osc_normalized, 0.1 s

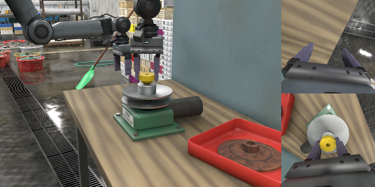R 393 -197 163, 0 0 -100, -80 60 0, 47. L 540 240 81, 0 0 -100, 0 100 0, 94. Camera -78 -931 380, 50 81 -30, 85 -52 0

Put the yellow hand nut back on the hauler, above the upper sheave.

[0.003, -0.002, 0.000, 0.000, 0.000, -0.316, 0.20, 0.000, 0.000, 0.000, 0.000, 0.000, 0.000, -1.00]
